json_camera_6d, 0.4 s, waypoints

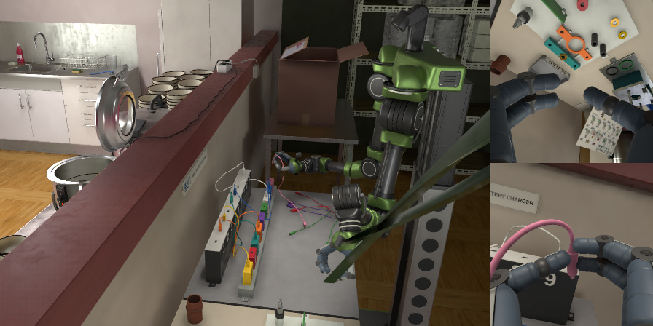R 139 -19 2266, -95 -30 -2, 18 -65 74, 3, tips 0 -9 126, 12 10 130, -12 11 130. L 241 327 1297, -40 89 22, 52 42 -75, 25, tips 0 21 129, 12 -20 131, -12 -20 130. Base. Camera 1097, 1 -92 -39
{"right": {"position": [0.139, -0.019, 2.266], "rotation": [0.234, -0.700, -0.675, 0.184, -0.650, 0.738], "gripper": 0.003, "thumb": [0.000, -0.009, 0.126], "index": [0.012, 0.010, 0.130], "middle": [-0.012, 0.011, 0.130]}, "left": {"position": [0.241, 0.327, 1.297], "rotation": [0.755, 0.186, 0.629, 0.516, 0.422, -0.745], "gripper": 0.025, "thumb": [0.000, 0.021, 0.129], "index": [0.012, -0.020, 0.131], "middle": [-0.012, -0.020, 0.130]}, "base": [0.000, 0.000, 0.000]}

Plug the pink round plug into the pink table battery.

{"right": {"position": [0.133, 0.044, 2.332], "rotation": [0.108, -0.866, -0.489, 0.179, -0.467, 0.866], "gripper": 0.000, "thumb": [0.000, 0.001, 0.120], "index": [0.012, 0.000, 0.124], "middle": [-0.012, 0.000, 0.124]}, "left": {"position": [0.240, 0.327, 1.298], "rotation": [0.751, 0.183, 0.634, 0.518, 0.432, -0.738], "gripper": 0.025, "thumb": [0.000, 0.021, 0.129], "index": [0.012, -0.020, 0.131], "middle": [-0.012, -0.020, 0.130]}, "base": [0.000, 0.000, 0.000]}
